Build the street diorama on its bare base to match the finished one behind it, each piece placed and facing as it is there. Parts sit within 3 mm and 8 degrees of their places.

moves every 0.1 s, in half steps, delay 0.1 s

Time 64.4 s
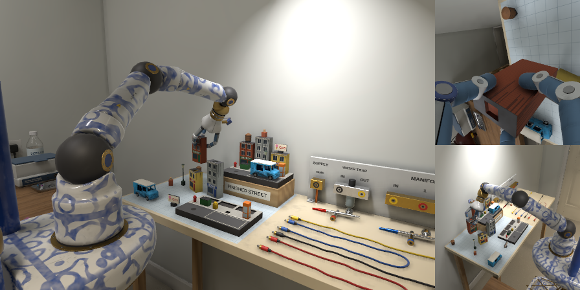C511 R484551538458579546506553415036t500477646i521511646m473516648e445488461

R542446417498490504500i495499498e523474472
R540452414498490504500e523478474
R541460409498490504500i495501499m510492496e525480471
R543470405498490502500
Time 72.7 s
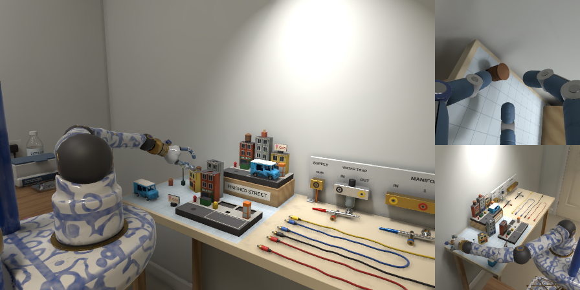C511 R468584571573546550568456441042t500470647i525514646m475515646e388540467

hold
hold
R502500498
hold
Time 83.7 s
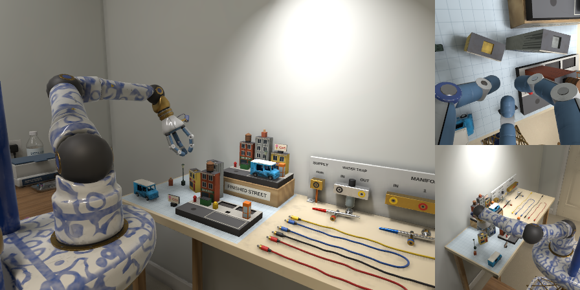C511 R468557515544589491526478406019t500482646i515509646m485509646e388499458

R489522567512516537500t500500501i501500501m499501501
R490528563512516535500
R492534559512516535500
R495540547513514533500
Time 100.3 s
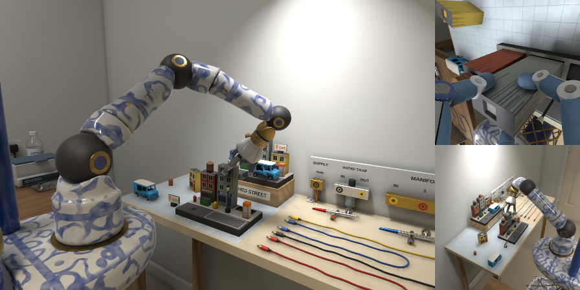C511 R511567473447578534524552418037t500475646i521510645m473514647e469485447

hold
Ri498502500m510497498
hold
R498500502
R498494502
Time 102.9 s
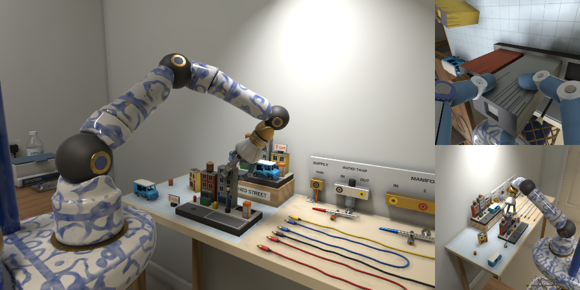C511 R510568474448579532525549417037t500476646i521511645m473516647e469485447

R500500500500500500500
hold
Ri497502499m507495497
Rt500501500i499501500m503498499
Rt500499500i501500500m499500500
Rt500498500i501501500m499500500
Rt500498500i502502500m499501500
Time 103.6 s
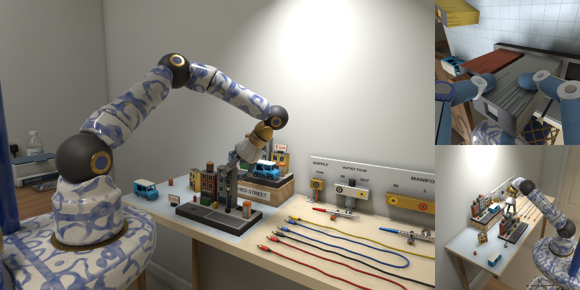C511 R510568474448579532525549417038t500476646i521511645m472517647e468485448

Rt500497500i502502500m498501500
Rt500493500i506504500m496502499
Rt500487500i511507501m492504499
Rt500487500i511507501m493504499
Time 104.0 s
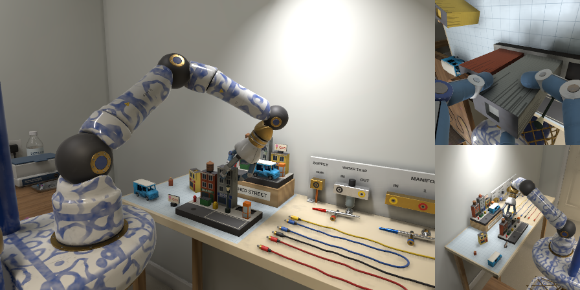C511 R510568474448579532525549417045t500471646i525513645m469518647e468485448

R500500500i508505501m496502500
hold
Ri502502500
Rt500499501i501501500
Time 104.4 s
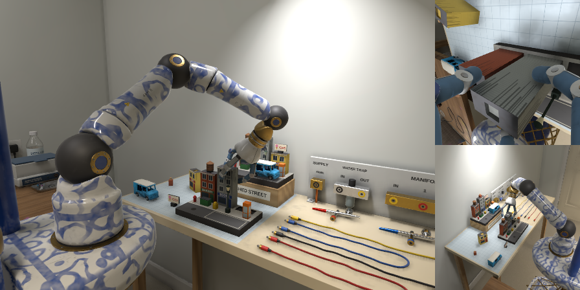C511 R510568474448579532525549417067t500459646i536520646m463521647e468485448

Rm501500500
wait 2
R500478500
R500454500
R500442498
R498440500
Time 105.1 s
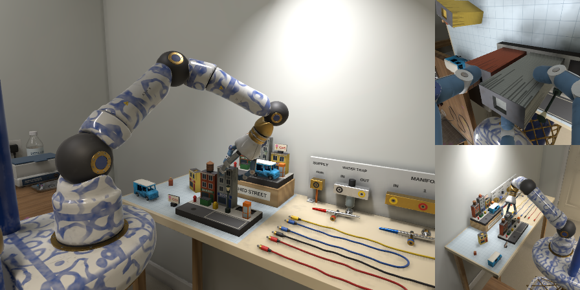C511 R510563474448579532525550417068t500458647i536521646m464521647e467483446

R493440507500500496500
R482446516497500490500
R458466538494498481500e428464503
R434488561491498473500t500503500i498499500m503498500e400462508
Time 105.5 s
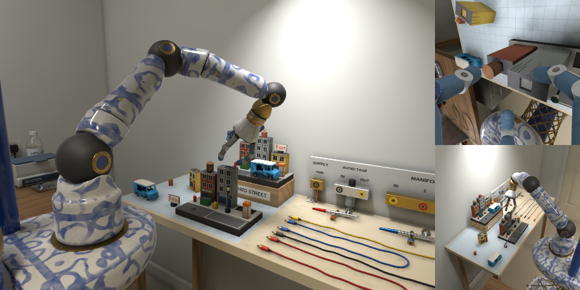C511 R508551475452582531526548416068t500458647i536521646m464521647e462476443

R421502570491498467500t500509500i493496500m507495500e390464503
R419508571490498465500t500513500i490494500m511494500
R421514570490498465500t500513500i490494500m511494500
R421518572490498465500t500506500i491495500m505497500
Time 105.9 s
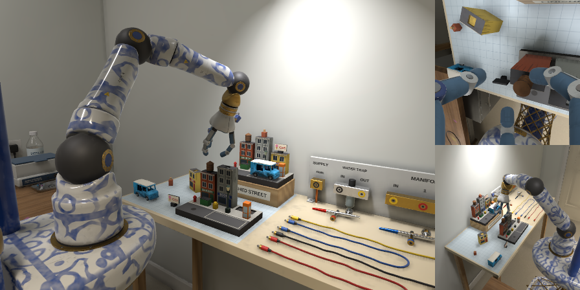C511 R493550489472593525537534414053t500466647i530517646m470517647e439469444

R421520570490498465500t500505500i496498500m505497500e404506508
R419522572490498465500t500502499i499500499m502499499e401520514
R421526570490500465500t500506498i496498498m507496498e403530520
R422530568490500465500t500501500i499499500m502499500e406544524
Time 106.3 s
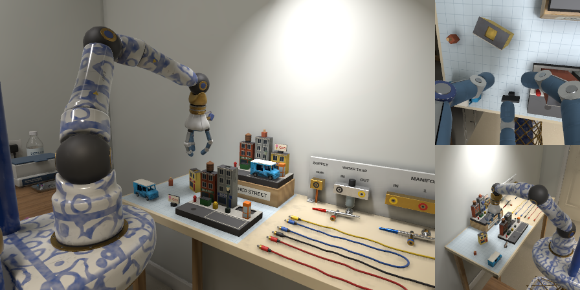C511 R477555505497598517545517412036t500475647i523513646m477513647e418470445

R422534568490498465500t500502500i498499500m502499500e406558528
R422540568492498465500t500504499i495497499m505497498e408572529
R424546566492498465500t500499500i500500501m499500500e415582531
R430550563492498465500e425592530
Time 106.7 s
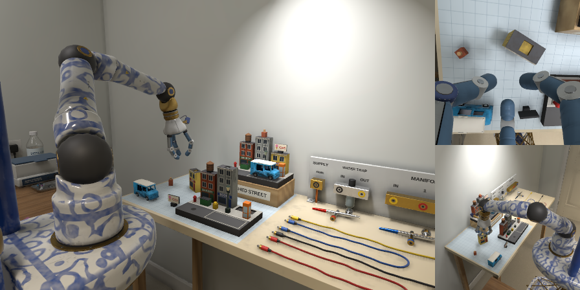C511 R461562520524597510548497412029t500478646i520512645m481511646e397482451

R436560559492498465500e433604529
R441568552493498467500m498501501e446610527
R456574539493498469500e460604522
R472572523493498475500e471592515
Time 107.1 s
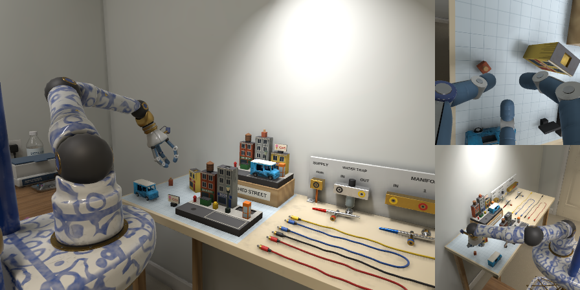C511 R447575532548587504546479414032t500476646i521512647m479512646e383505457

R487546509496498484500e482556506
hold
hold
R502498500
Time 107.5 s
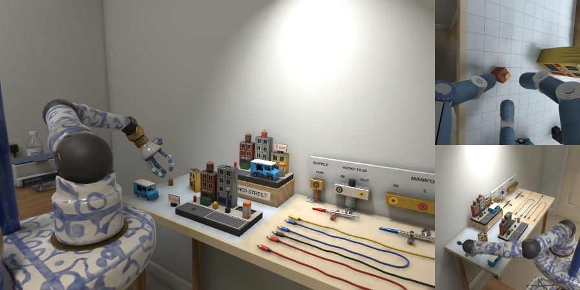C511 R444585535559580502543470415033t500476646i521512647m479512647e379517459

R502502500
R512514501
R524528502
R528536501
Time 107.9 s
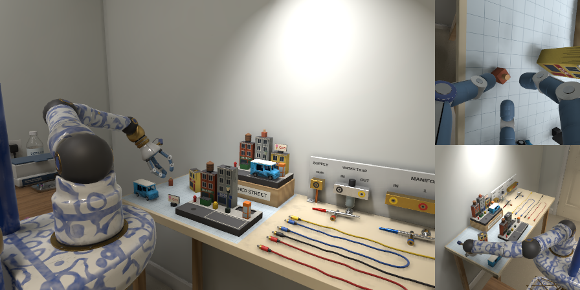C511 R445586535559581502543470415033t500476646i521512647m479512647e379518460

R526536501
R518524500
R510510499
R504502500
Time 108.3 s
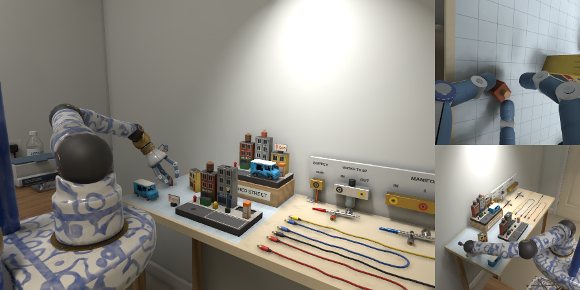C511 R450593536559581502543470415033t500476646i521512647m479512647e382521462

hold
R500500500
Rt500502500i498499500m503499500
Rt500504500i496497500m504498500
Ri496497500m505498500
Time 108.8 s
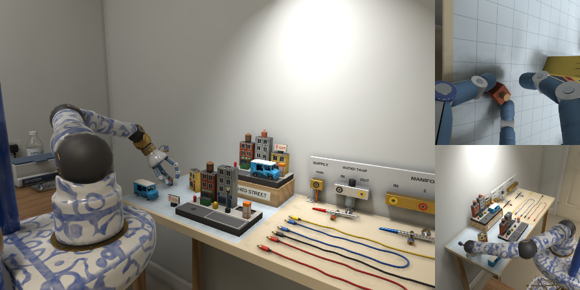C511 R450593536559581502543470415030t500477646i520512647m480512647e382521463

Rt500504500i495497500m504497500
Rt500504500i496498500m504498500
Rt500501500i498499499m501499499
Rt500502499i496498498m504497498
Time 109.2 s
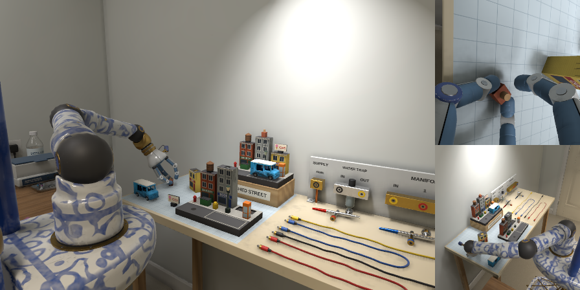C511 R450593536559581502543470415020t500482646i515508647m484510647e382521463

hold
R500498500t500503499i497498499m504497499
R500486500
R500472500
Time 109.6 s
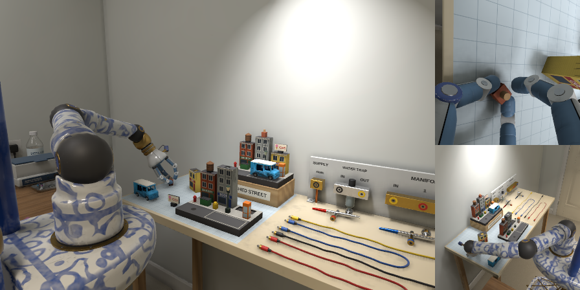C511 R450593536559581502543470415016t500482646i512507645m486509646e382521463

R500464498
R500466498
R500480500
hold
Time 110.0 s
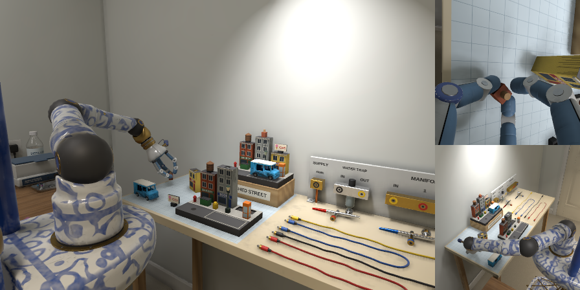C511 R450586536559581502544471415016t500482646i511506645m486509647e382517462

Rt500503499m502496498
hold
R502494498
R505466493502506500500
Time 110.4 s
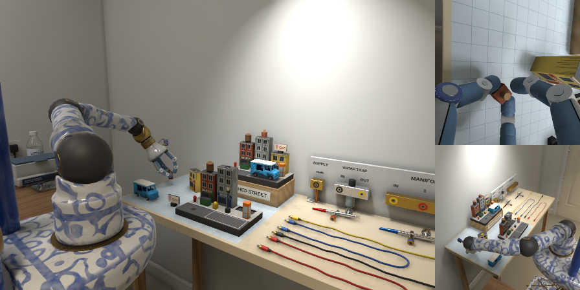C511 R450586536559581502543470415016t500482646i511506645m486509646e382517462

R511434485504514498500
R521420470506518497500
R532418457506520495500
R541422446504520496500
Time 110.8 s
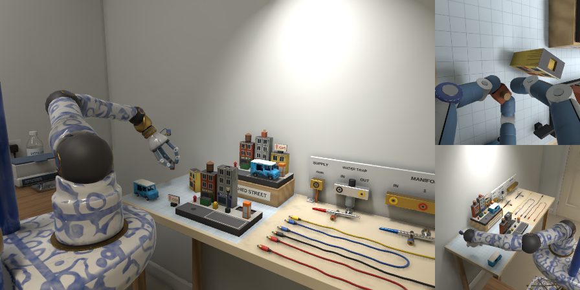C511 R454572531560580499534473410016t500482646i511506645m486509646e382511459

R546428439504520496500e494466481
R550438433504520496500
R553444430504522496500
R555450430501522494500
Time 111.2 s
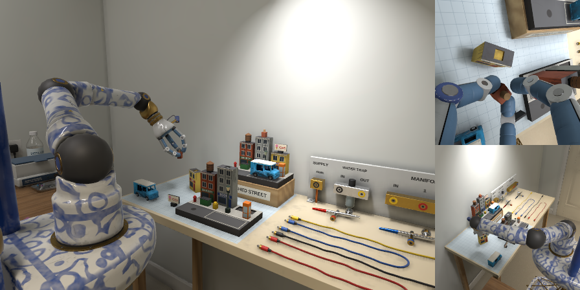C511 R464557517562578493520476405016t500482646i511506645m486509646e380502455

R559454428501520494500
R561460426503520494500
R563466423503520494500
R565474425501520494500
